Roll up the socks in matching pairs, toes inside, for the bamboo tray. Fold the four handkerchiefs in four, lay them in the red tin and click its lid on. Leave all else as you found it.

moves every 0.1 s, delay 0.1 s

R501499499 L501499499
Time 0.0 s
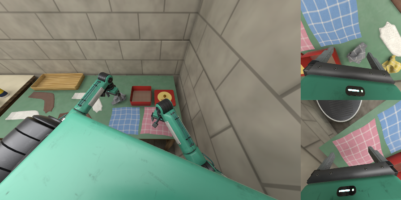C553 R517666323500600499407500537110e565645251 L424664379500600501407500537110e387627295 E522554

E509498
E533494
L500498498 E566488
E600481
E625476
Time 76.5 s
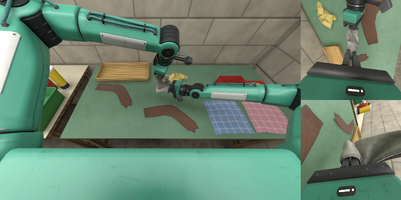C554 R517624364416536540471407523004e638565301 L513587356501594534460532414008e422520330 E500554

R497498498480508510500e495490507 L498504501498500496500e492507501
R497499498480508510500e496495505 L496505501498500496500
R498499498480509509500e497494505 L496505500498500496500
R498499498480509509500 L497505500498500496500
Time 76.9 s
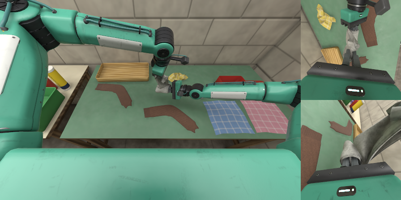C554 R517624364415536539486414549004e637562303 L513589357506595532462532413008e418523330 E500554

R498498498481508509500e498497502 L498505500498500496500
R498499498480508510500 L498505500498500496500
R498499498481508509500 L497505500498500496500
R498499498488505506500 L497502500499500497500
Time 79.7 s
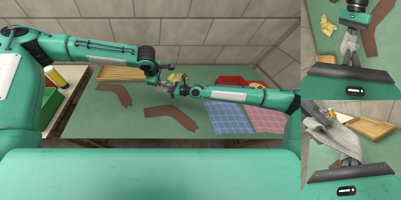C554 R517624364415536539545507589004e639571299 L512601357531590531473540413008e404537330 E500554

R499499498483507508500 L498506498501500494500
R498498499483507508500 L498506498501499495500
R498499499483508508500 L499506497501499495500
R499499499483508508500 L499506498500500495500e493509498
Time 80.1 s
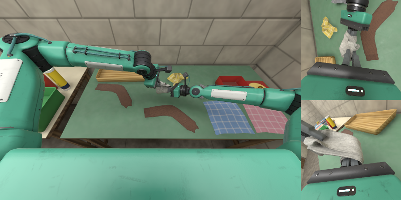C554 R517624364415536539551534579004e639570299 L511604356538587532476543413008e400542329 E500554

R499498499484507508500 L498506498500500495500e491507497
R499499499484507508500 L498506497501499495500
R499499498483507508500 L499506497501499494500
R499498499483507508500 L499505498501500494500
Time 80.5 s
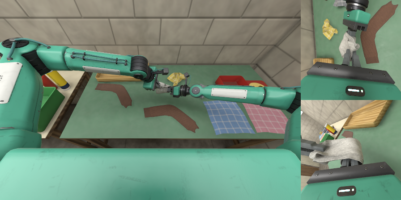C554 R517624364416536540553555564004e639568300 L511606356544584533479545413008e397545328 E500554

R499499499483507508500 L498506498500500495500e492520497
R499499499483507508500 L498506497500499495500e491524496
R500499499484507508500 L499506498501499495500e492523496
R500499499483508508500 L499506497501500495500e492523495
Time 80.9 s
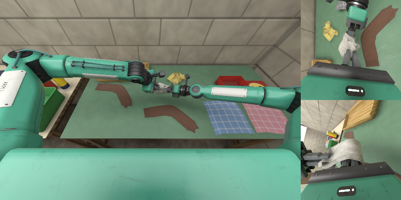C554 R516624364415536539551576540004e639568300 L511610356550580534484547413008e393553326 E500554

R500498500483508509500 L499505498501500495500e491523494
R499498500487506507500 L498503498500499496500e493516495
L498502497500499498500
R501499500498501501500 L499500498500500499500
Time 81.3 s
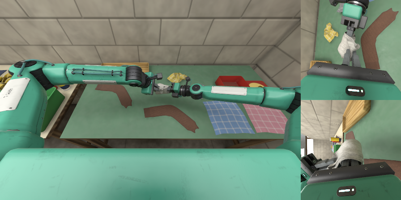C554 R516624364415536540545587518004e639569300 L511612355555576535487549414008e390561324 E500554

L499499498
hold
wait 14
L499499499e502504500
L500500500500500500509e500510499
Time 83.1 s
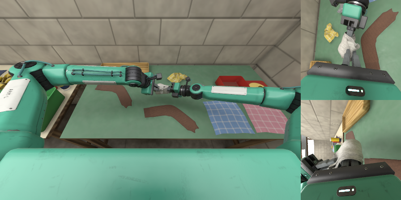C554 R516624363415536539545588517004e639569300 L511612355556575535488549414008e389562324 E500554

Le501510499
L499500498500500500517e499511498
L499500496e501512498
L499502495500500500509e499515497
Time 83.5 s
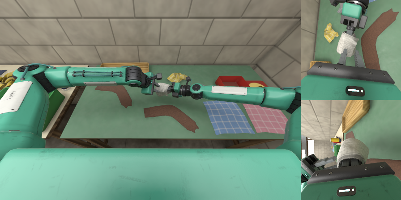C554 R517624364415536540545588517004e639569300 L511613356556575535488549414025e389566323 E500554

L498502494e500513497
L498502493500500500508e499511497
L498502492e498513496
L498502493500500500508e499514496
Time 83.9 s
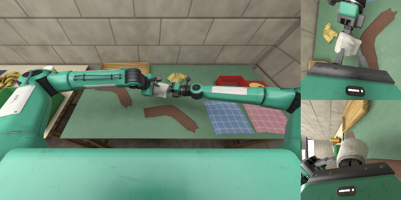C554 R517624364415536540545588517004e639569300 L511614354555576535487549414041e389571322 E500554

L498502493e500514496
L498501492e500513496
L498502490e499514495
L497501490500500500503e498513495
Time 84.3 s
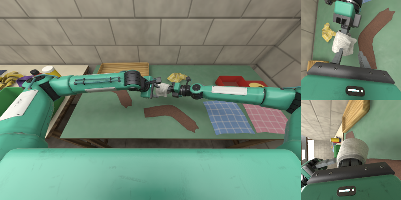C554 R517624364415536540545588517004e639569300 L510615351555576535487549414050e388577320 E500554

L496502488e497513494
L496501487e496514493
L496502487e497514493
L496502488501500500503e497513493
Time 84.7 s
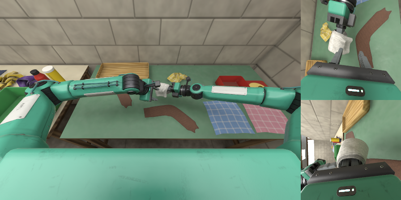C554 R517624364415536540545588517004e639569300 L509616346555576535487549414053e387583317 E500554

L496501491e498511494
L497500493500500500500e499512494
L498500496e500506497
Le500503499
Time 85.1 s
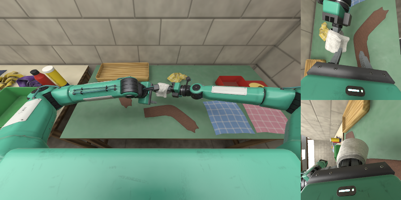C554 R517624364415536540545588517004e639569300 L507617343555576535487549414056e386588315 E500554

hold
hold
hold
hold
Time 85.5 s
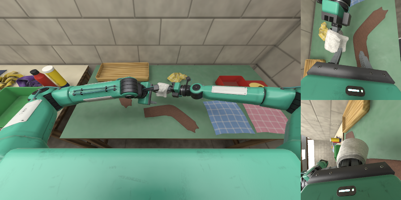C554 R517624364415536540545588517004e639568300 L507617342555576535487549414056e386588314 E500554

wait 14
L496495501500501501507
L492490503499501503513
L489486506499502504500
R499499499502499499500 L489485507499503505506
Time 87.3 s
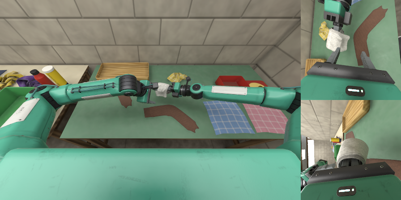C554 R517624364415536540545588517004e639569300 L505614344554577534485548414069e385586315 E500554

R499499499512495494500 L490488508498503505500
R499498499522491489500 L492491509498503505503
R500498499527489487500 L496495511497502504500
R500499499528488486500 L500498513495502503503
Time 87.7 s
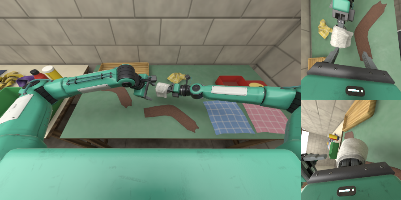C554 R516624364416536540550580534004e639568300 L502610347550581530479545413078e384580317 E500554

R500500499528488486500 L503500514494503503500e512492509
R499499499528488486500 L505500517494503503504e513491510
R499499498528488487500 L506500518494503503500
R499499498528488487500 L506501518494503503500
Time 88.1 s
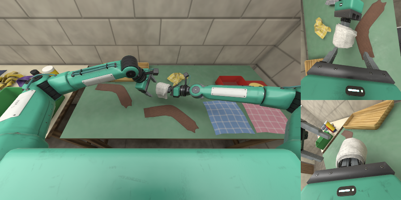C554 R517624364416536540553542574004e639568300 L503610355547586520473535410085e388577320 E500554

R500499499528488486500 L506500517495502503500
R499498499528488486500 L505500515496502502505
R499498499529488486500 L504500512496502502500
R499499498527489487500 L503499508
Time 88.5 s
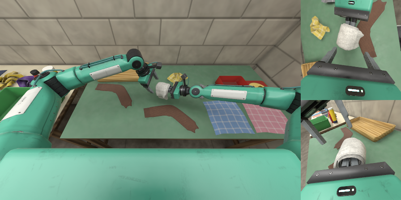C554 R517624364416536540541497591004e639569300 L505611362544589511468527409090e395575324 E500554

R499499498516493492500 L502498504499500501500
R498498498
R498498498501500500500 L499499499500500500500
hold
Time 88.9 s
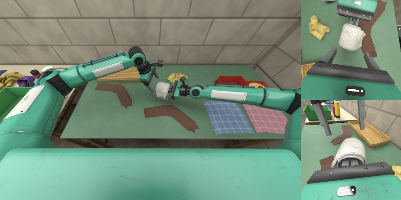C554 R517624364415536540532476591004e639570299 L506611364543590509468525409090e397575326 E500554

hold
hold
hold
hold
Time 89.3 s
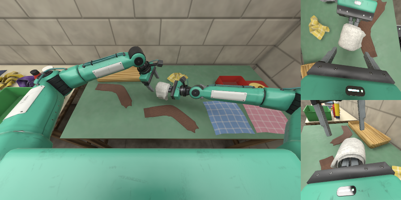C554 R517624364415536540533475591004e639569299 L506611364543590509468525409090e397575326 E500554

hold
hold
hold
hold
L499499499
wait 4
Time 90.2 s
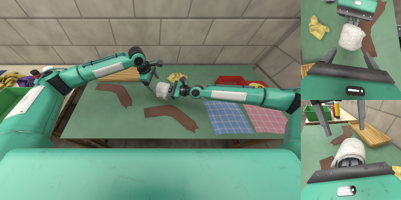C554 R517624364415536540533475591004e639569299 L506611364543590509468525409090e397575326 E500554

hold
L502503500500500500510
L505508501500500500520
L507511502
L508513502
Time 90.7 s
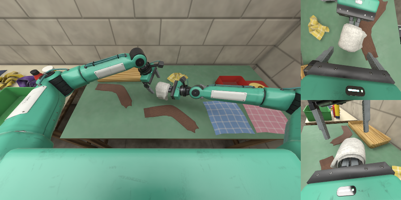C554 R517624364415536540533475591004e639569299 L508613365543590509468525409110e398576326 E500554

L508515501
L508516501
L509518501e510507502
L510520501
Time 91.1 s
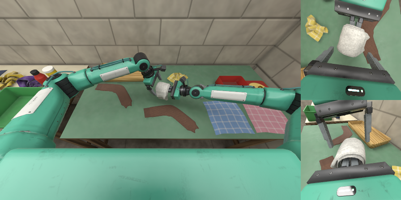C554 R517624364415536540533475591004e639569299 L512620366543590509468525409110e402579326 E500554

L509519501
L508517500500500500497
L506512499
L503508499
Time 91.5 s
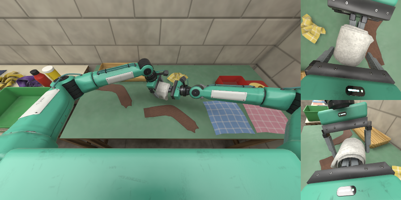C554 R517624364415536540533475591004e639569299 L516628366543590509467524409107e406582327 E500554

L501504499
hold
hold
L499499499501500500486
hold
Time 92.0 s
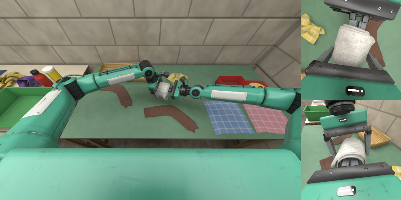C554 R517624364415536540533475591004e639569299 L516630366543590509467525409107e407584327 E500554

hold
hold
L499499499500500500490
L499499499500500500490
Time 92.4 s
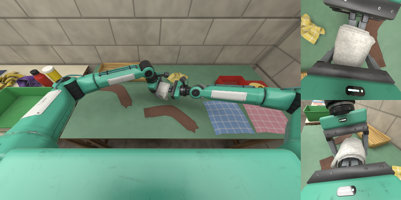C554 R517624364415536540533475591004e639569299 L516630366543590510467525409093e407584327 E500554

L499499499500500500497
hold
hold
hold
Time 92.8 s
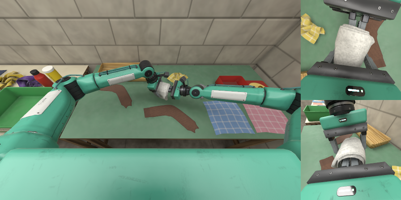C554 R517624364415536540533475591004e639569299 L516630367542590510467525409080e407584327 E500554

L500499499500500500490
L500499499500500500490
L499499499500500500497
hold
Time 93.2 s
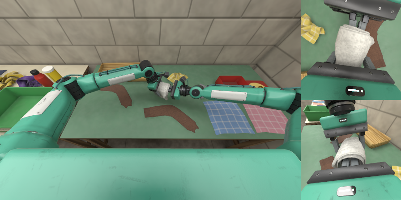C554 R517624364415536540533475591004e639569299 L516630367542590509467525409070e407584327 E500554

hold
hold
L499499499500500499490
L499499499500500499490
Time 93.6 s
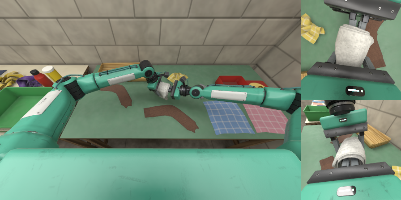C554 R517624364415536540533475591004e639569299 L516630367542590509467525409058e407584327 E500554

L499499499500500500497
hold
L500499499500500500497
L499499499500500500490
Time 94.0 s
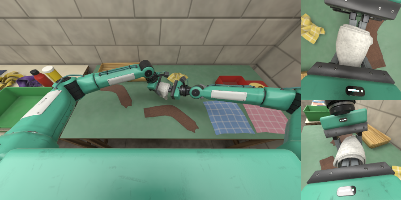C554 R517624364415536540533475591004e639569299 L516630367543590509468525409051e407584327 E500554

L499499498500500500490
L499499498
L499499498500500500497
L499499499500500500490
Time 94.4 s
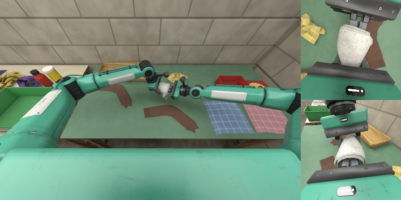C554 R517624364415536540532476591004e639569299 L516630367543590509468525409041e407584327 E500554

hold
R499499500 L500499498500500500490
L499499498500500500490
L500499498500500500490
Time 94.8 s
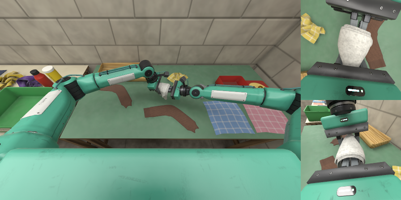C554 R517624364415536540532476591004e639569299 L516630367542590509468525409035e407584327 E500554

L500499498500500500490
L501498497500501499490
L501498497500501499490
L501498497500500499490
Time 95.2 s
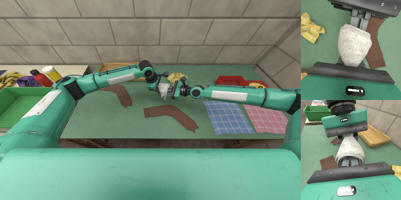C554 R517624363415536540533476591004e639570299 L516630367543590509468525409026e407584326 E500554

L502498497500500500490
L502498496500501500490
L502497496500501500490
L502497496500501499491
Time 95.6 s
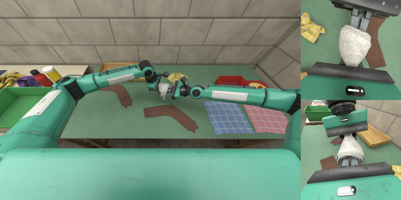C554 R517624363415536540533476591004e639570298 L516630367542590510468525408018e407584326 E500554

L502497496500501499491
L502498496500501499492
L502498496500501500492
L502498496500500500492
hold
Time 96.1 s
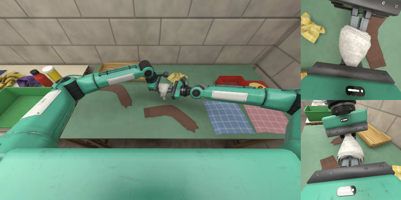C554 R517624363415536540533476591004e640570298 L516630367542590510468525409015e407584326 E500554

L502497496500501499500
hold
hold
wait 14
R496499501501500499510 L501498497
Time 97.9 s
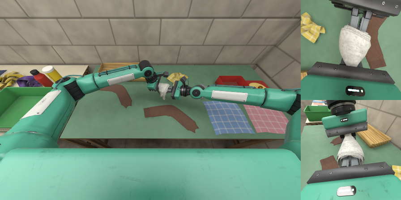C554 R517624363415536540533476591004e640570298 L516630367542590510468525409015e407584326 E500554

R496499501501500499506 L500499497
hold
R497499501500500500500
hold
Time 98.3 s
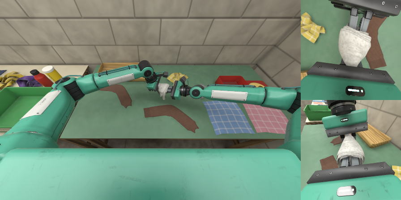C554 R517624363416536539532475591007e639568300 L515630367543590510468525409015e406584326 E500554

hold
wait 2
L500499498
L499499498
L498500499
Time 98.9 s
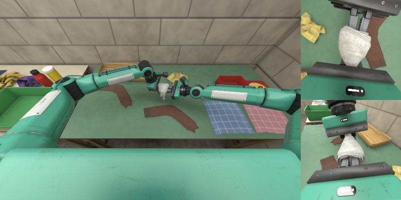C554 R517624363415536539532476592007e639570299 L515630367543590510468525409015e406584326 E500554

L496500499
L494501500
L493502501
L491503502
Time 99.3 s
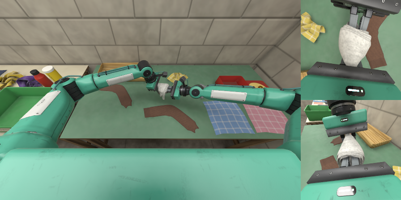C554 R516624363415536539532476592007e639570299 L514631368543590510468525409015e405584326 E500554

L490503503
L490503503
L492502502e496498499
L492502502
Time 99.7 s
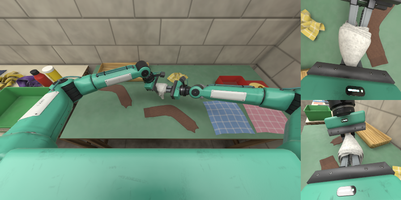C554 R516624364415536539532476592009e639570299 L511632369543590509468525409014e404585325 E500554

L493502502
L494502501
L496501501
hold
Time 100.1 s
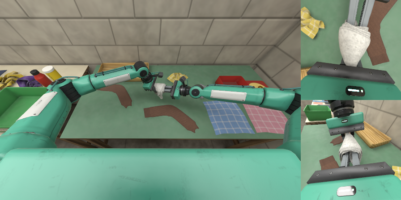C554 R517624364415536539532475591010e639570299 L509633370543590509468525409014e402585324 E500554

hold
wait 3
R499498497
hold
hold
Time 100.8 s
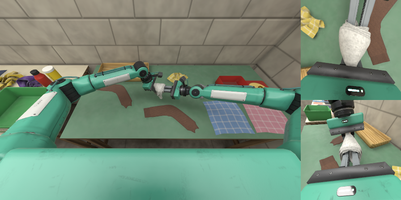C554 R517624364415536539532475591010e639569299 L509633370543590510468525409014e402585324 E500554

hold
hold
L497500500
L495501501
L493503502
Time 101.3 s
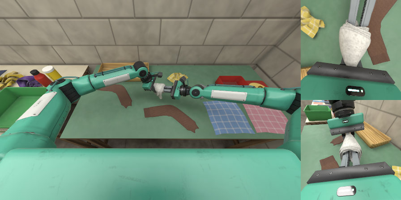C554 R517624364415536539532475591010e639569299 L508634371543590510468525409014e402585324 E500554

L492504502
L491504503
L490504503
L489504504
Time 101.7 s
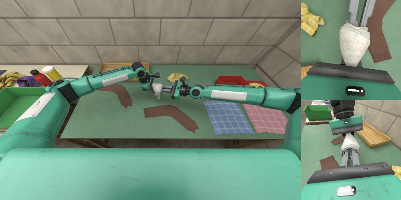C554 R517624364415536539532475591010e639569299 L505636372543590509468525409014e400586323 E500554

L488503504
L488501505
L487500505
L485499506
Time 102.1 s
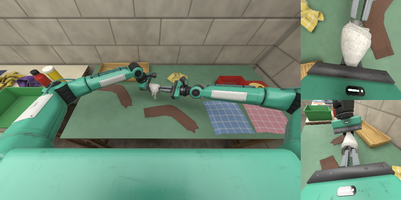C554 R517624364415536539532475591010e639569299 L501637374543590509468525409014e397586322 E500554

L482499507
L479497509
L478497510e490494497
L481496508
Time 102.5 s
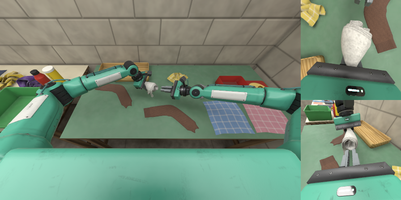C554 R517624364415536539532475591010e639569299 L494637377543590510468525409014e393586320 E500554

L486497505
L491498503
hold
hold
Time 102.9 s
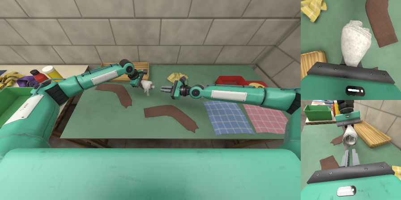C554 R517624364415536539532475591010e639569299 L487636380543590510468525409014e390584319 E500554

hold
hold
hold
L501499499
hold
